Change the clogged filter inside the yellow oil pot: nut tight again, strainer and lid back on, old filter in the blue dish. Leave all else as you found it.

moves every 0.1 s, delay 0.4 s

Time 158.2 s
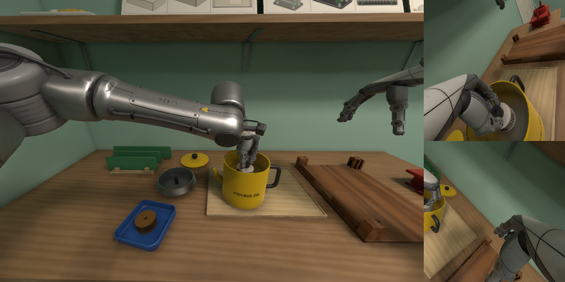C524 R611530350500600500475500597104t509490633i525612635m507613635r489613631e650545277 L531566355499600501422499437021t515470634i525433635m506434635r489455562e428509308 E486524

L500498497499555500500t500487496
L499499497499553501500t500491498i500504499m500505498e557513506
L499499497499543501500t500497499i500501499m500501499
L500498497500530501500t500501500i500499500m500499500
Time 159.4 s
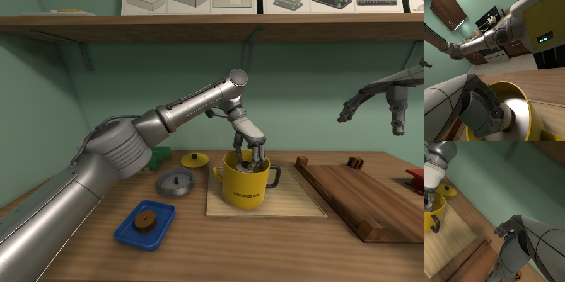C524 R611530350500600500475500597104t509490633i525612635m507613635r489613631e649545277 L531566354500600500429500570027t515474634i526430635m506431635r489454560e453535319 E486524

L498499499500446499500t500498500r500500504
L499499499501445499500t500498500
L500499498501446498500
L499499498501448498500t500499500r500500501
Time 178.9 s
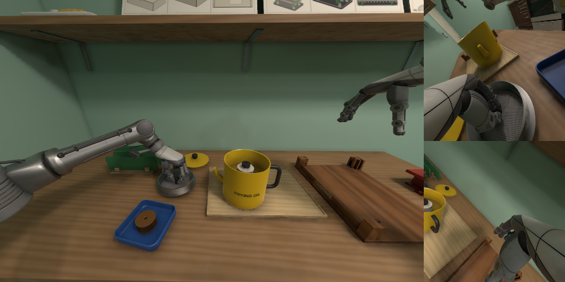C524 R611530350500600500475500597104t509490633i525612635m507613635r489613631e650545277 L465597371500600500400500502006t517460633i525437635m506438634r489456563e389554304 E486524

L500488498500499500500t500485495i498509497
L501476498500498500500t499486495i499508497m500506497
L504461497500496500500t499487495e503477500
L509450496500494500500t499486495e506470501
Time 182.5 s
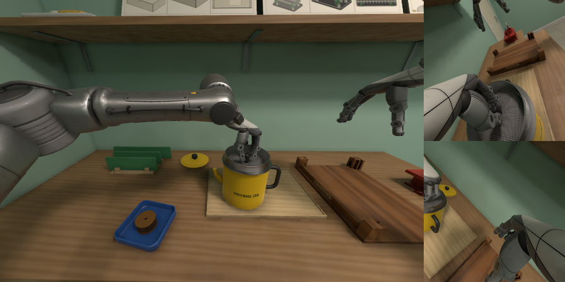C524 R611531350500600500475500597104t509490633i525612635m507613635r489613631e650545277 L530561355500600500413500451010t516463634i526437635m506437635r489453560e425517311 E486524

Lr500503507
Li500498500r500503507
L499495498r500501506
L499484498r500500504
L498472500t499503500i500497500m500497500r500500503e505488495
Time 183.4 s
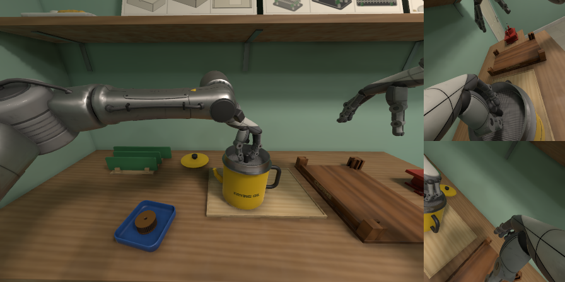C524 R611531350500600500475500597104t509490633i525612635m507613635r489613631e650545277 L530556354500600500413500451024t515469634i526430635m506429635r489457570e426514310 E486524

L466507539500492500500
L467513538500491500500e493511504
L468517537500491500500e494511504
L469519536501491500500
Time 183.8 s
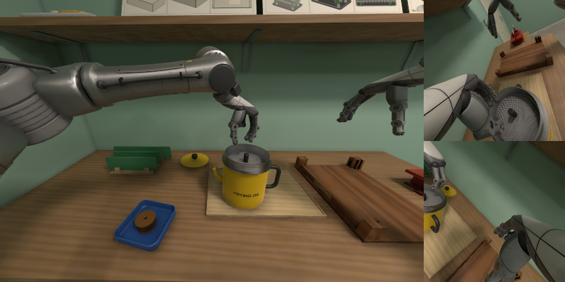C524 R611530350500600500475500597104t509490633i525612635m507613635r489613631e649545277 L525546361500600501415500447040t514477634i526421635m506421635r489457571e425511309 E486524

L469522536501490500500
L469524536501490500500
L469525535501490500500
L470526534501490500500e501516506
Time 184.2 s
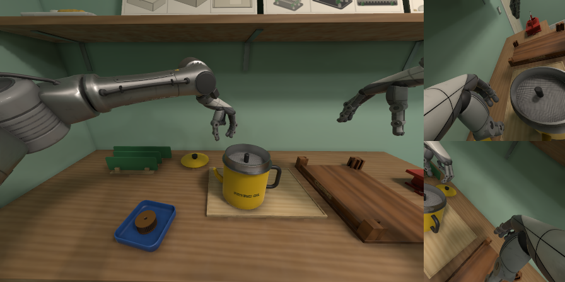C524 R611531350500600500475500597104t509490633i525612635m507613635r489613631e650545277 L510552379500600499424500435041t514478634i526420635m506421635r489457571e420517310 E486524

L471527533501491501500
L472528532501491501500
L472530532501491500500
L474531530501493500500
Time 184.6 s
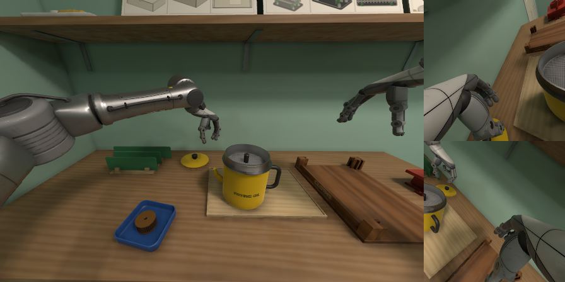C524 R611531350500600500475500597104t509490633i525612635m507613635r489613631e650545277 L496563395500600500435500424041t514478634i526420635m506421635r489457571e419525313 E486524

L480528523501495500500
L487522515502496500500
L494511506
L498502500
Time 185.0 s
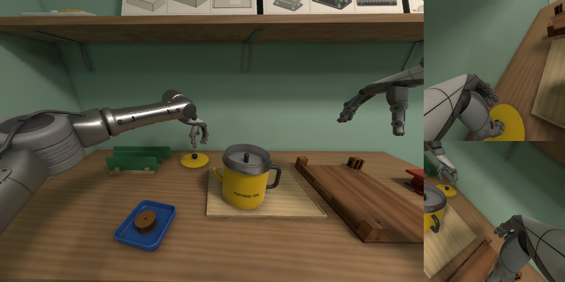C524 R611531350500600500475500597104t509490633i525612635m507613635r489613631e650545277 L484576410500600499445499417041t514478634i526420635m506421635r489457571e421534316 E486524

hold
hold
L500505498
L500512498e503504502
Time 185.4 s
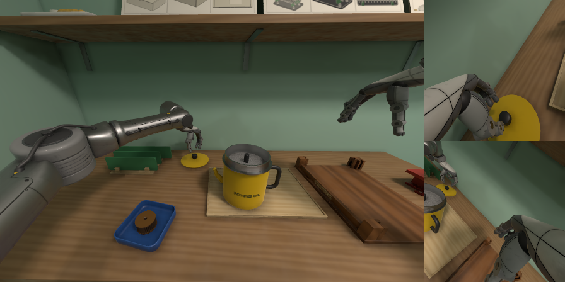C524 R611531349500600500475500597104t509490633i525612635m507613635r489613631e650545277 L480584416500600500449500414041t514478634i526420635m506421635r489457571e422538317 E486524

L500515498
L499515498t500499500i500501500m500501500
L499515498500500500500t501496500i500504500m500504500
L499513498i500504500
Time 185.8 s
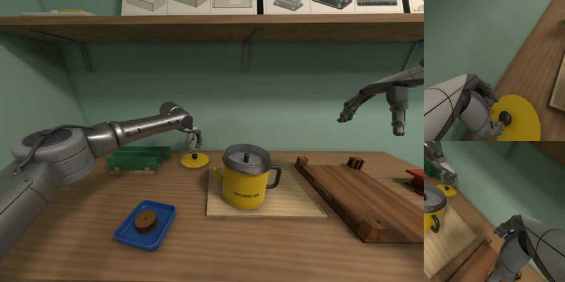C524 R611530350500600500475500597104t509490633i525612635m507613635r489613631e650545277 L480586416500600501449501414041t514478634i526420635m506421635r489457571e422539317 E486524

L500508498i500504500m500504500
L500502499500499500500t500498500i500504500m500504500
Lt500498500i500504500m500504500
Lt500502500i500504500m500504500
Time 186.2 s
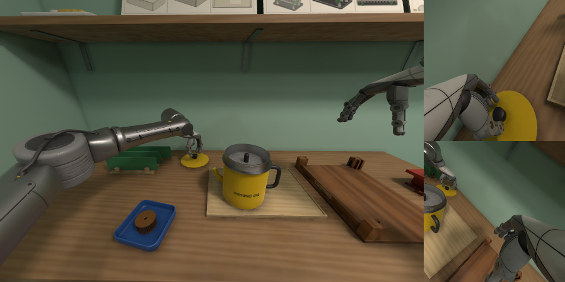C524 R611530350500600500475500597104t509490633i525612635m507613635r489613631e650545277 L480592416500600501449500414036t514475634i526423635m506423635r489457571e421542318 E486524

L499499498i500504500m500504500
Li500504500m500504500
Li500505500m500504500
Li500505500m500499500
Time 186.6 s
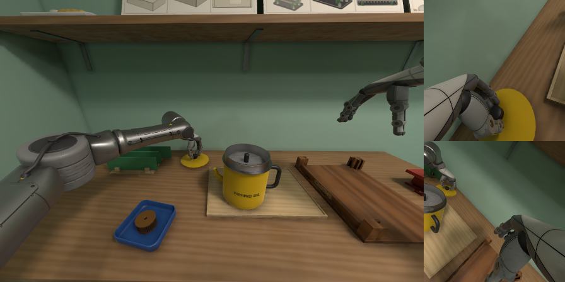C524 R611530350500600500475500597104t509490633i525612635m507613635r489613631e650545277 L480594416500600500449500414030t515474634i526428635m506428635r489457571e421542318 E486524

Li500505500
Lt500497500i500501499m500501499
L499498498t501492499i499503499m500505499r500500498
L499490498t501491499m500506499r500500497
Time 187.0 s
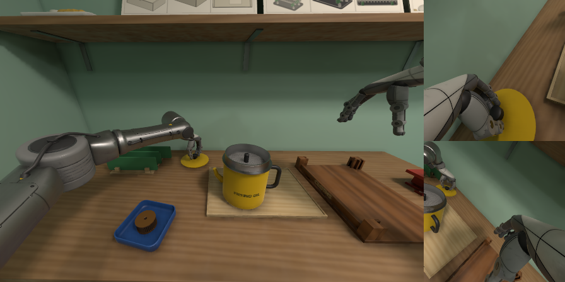C524 R611530350500600500475500597104t509490633i525612635m507613635r489613631e650545277 L480594416500600500449500414028t514476634i526432635m506432635r489457571e421542318 E486524

L500479498t500492499i499504499r500500497
L502465495500498500500t500491498i499506498m500505498r500500497
L505454492500497500500t500489498i499507498m500506498r500500497
L508450487500497500500t501487497m500507497r500500497e507471495
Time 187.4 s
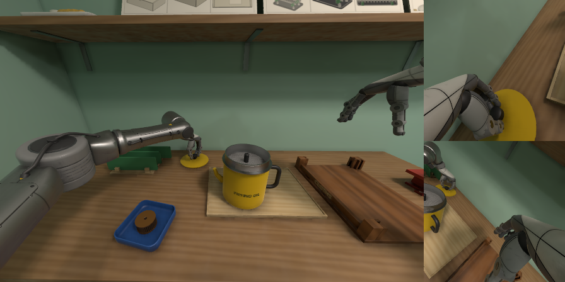C524 R611530350500600500475500597104t509490633i525612635m507613635r489613631e650545277 L480594416500600500449500414025t515474634i526434635m506433635r489457570e421542317 E486524

L512451483500497500500t501485496i499508497m500507497r500499497e507468493
L516453478500497500500t501483496m500508497r500499497
L519457475500497500500t501483496i498508497r500499497
L522461472500496500500t501483495m499508496
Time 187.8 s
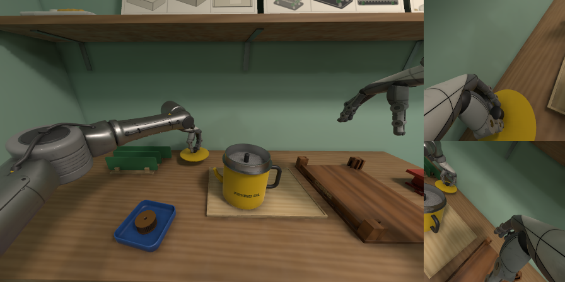C524 R611530349500600500475500597104t509490633i525612635m507613635r489613631e650545277 L481578414500600500452500412023t515474634i526435635m507434635r489457566e422532316 E486524

L524464469500496500500t501483495r500499498
L525467466500496500500t501483496
L527470465499496500500t501483496m500508497r500498499e510475490
L529474464499496500500t500483496e513475490
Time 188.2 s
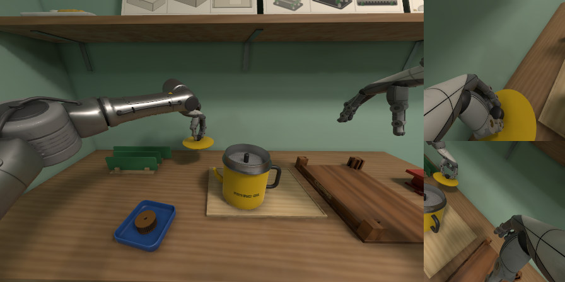C524 R611530350500600500475500597104t509490633i525612635m507613635r489613631e650545277 L489559405500600501456501410023t515473634i525435635m507434635r489455562e423519312 E486524

L530477463500497500500t500483496e513478490
L530480462500497500500t500483496e514480490
L530483461499496500500t500483496e516481491
L531486460499496500500t500483496e517482491
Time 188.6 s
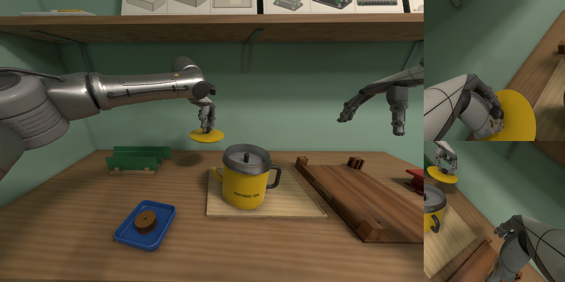C524 R611530350500600500475500597104t509490633i525612635m507613635r489613631e650545277 L499548393500600501462501408023t515473634i525435635m506434635r489454560e424511308 E486524

L532490459500497500500t500483496e519484492
L533495459500497500500t500483496e519486492
L531501461499497500500t500483496e520488493
L523510470499498500500t500483496i499508498
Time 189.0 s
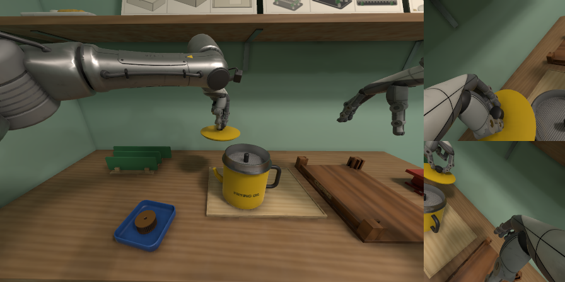C524 R611530350500600500475500597104t509490633i525612635m507613635r489613631e650545277 L514539375500600501468501405023t515473634i525435635m506434635r489453560e431499302 E486524

L515515480t500483496
L506511490t499483495
Lt499483495i499508497m500509496
L499499498t499483496
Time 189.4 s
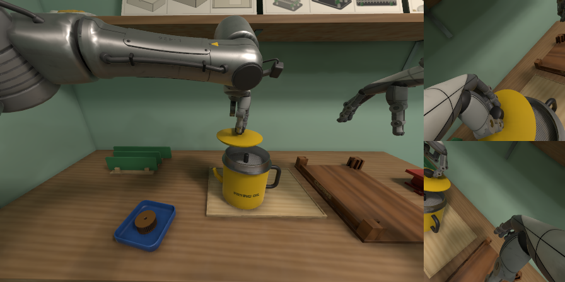C524 R611530350500600500475500597104t509490633i525612635m507613635r489613631e649545277 L528538358500600501472501404023t515473634i525435635m506434635r489453560e437494299 E486524

Lt499483496
L500499498t499483496
L500503499t499483495
L500507500t499483495
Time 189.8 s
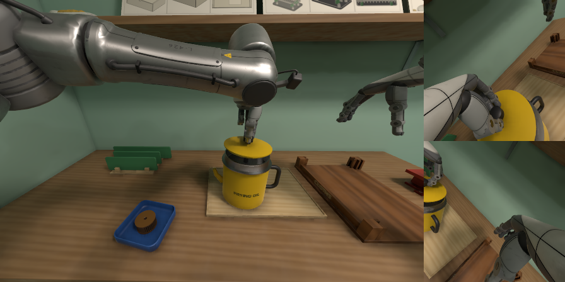C524 R611530350500600500475500597104t509490633i525612635m507613635r489613631e650545277 L531542355500600500473500404023t515473634i526435635m507434635r489453560e438494300 E486524

L500509500t499483496i499507498
L499509500t499483496
L499510499t499483496
L499509499t499487497i499505498m499507497
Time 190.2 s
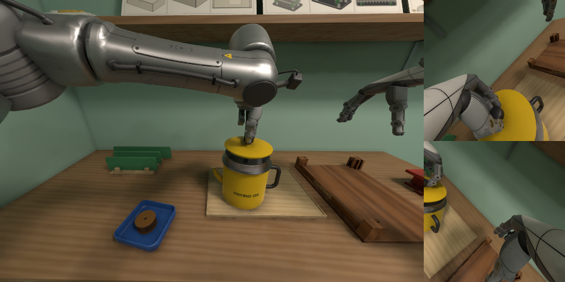C524 R611530350500600500475500597104t509490633i525612635m507613635r489613631e649545277 L531544355500600500472500404023t515473634i526436635m507434635r489453560e438495300 E486524

L499505499500499500500t500496499i499502499m500502499
Lt500501500i500499500m500499500
hold
Li500499500m500499500
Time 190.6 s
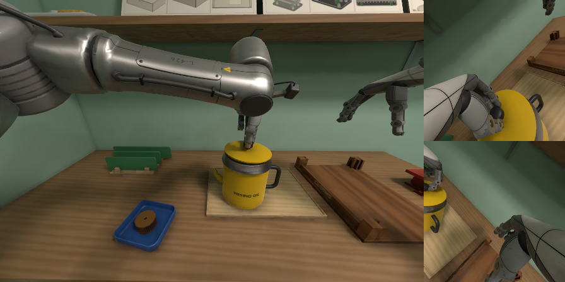C524 R611530350500600500475500597104t509490633i525612635m507613635r489613631e649545277 L531548355500600500472500404023t515473634i526436635m507434635r489453560e438497302 E486524

Lt500501500i500499500m500499500
Lt500503500i500497500m500497500
Lt499506500i500491500m500492500r500501503
Lt499504500i500489500m500491500r500503506
Lt500501500i499492500r500503507
L499498498t500498500r500502507
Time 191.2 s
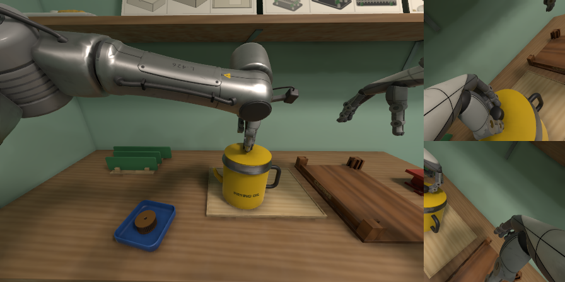C524 R611530350500600500475500597104t509490633i525612635m507613635r489613631e650545277 L531549356500600500473500404027t514476634i526434635m507432635r489453560e438497302 E486524

L499488498t500497500
L498477497t500500501i500498500m500497500r500500503e503491493
L494470489t499504500i500494500m500494500e498486489
L490468479t499508500i500491500m500491500e491484486
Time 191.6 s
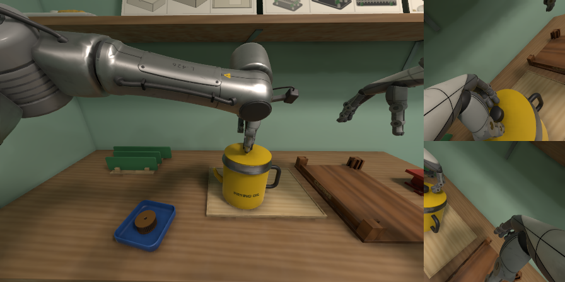C524 R611530350500600500475500597104t509490633i525612635m507613635r489613631e649545277 L531549356500600500473500404041t514480634i526422635m507423635r489456567e438497302 E486524

L484472469t498510499i500490500m500490500e484483484
L479476463t498510500i500490500m500490500e478483481
L477481459500500500500t499506500
L478487458
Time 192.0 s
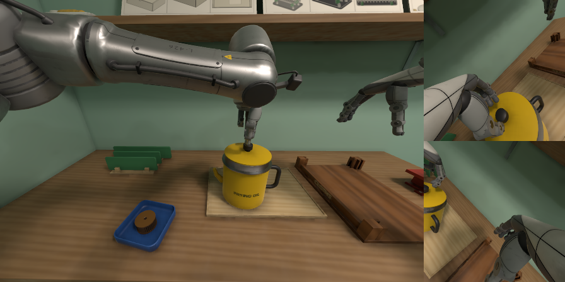C524 R611531350500600500475500597104t509490633i525612635m507613635r489613631e649545277 L530540353500600500473500404047t513481634i526418635m507418635r489457571e436491297 E486524

L482498467
L488506477
L493506489
L498502496
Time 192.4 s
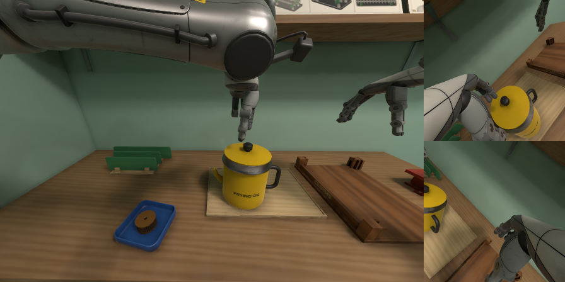C524 R611530350500600500475500597104t509490633i525612635m507613635r489613631e650545277 L522531337500600501473501404069t512491634i526407635m507407635r489457571e425484288 E486524

hold
L499499498
hold
hold
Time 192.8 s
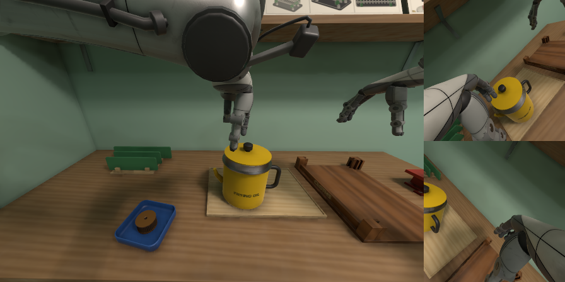C524 R611531350500600500475500597104t509490633i525612635m507613635r489613631e650545277 L517532329500600501473501404069t512491634i526406635m507406635r489457571e421484287 E486524

hold
hold
hold
hold
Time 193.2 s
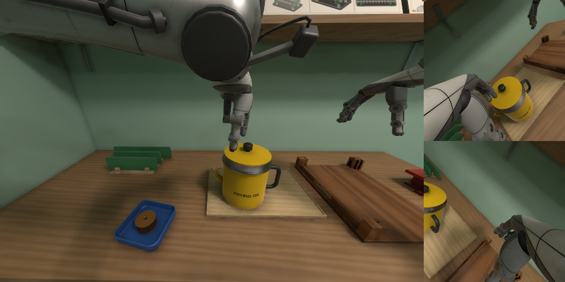C524 R611531350500600500475500597104t509490633i525612635m507613635r489613631e650545277 L517532329500600500473500404069t512491634i526406635m507406635r489457571e421484286 E486524

hold
hold
hold
hold
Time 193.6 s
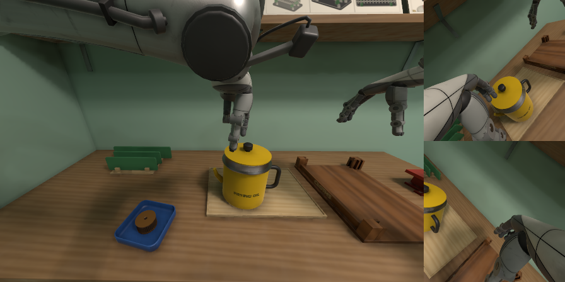C524 R611531350500600500475500597104t509490633i525612635m507613635r489613631e650545277 L517532329500600500473500404069t512491634i526406635m507406635r489457571e421484286 E486524

hold
hold
hold
hold
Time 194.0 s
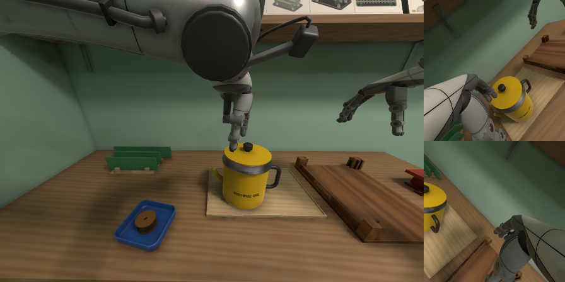C524 R611531350500600500475500597104t509490633i525612635m507613635r489613631e650545277 L517532329500600500473500404069t512491634i526406635m507406635r489457571e421484286 E486524

done
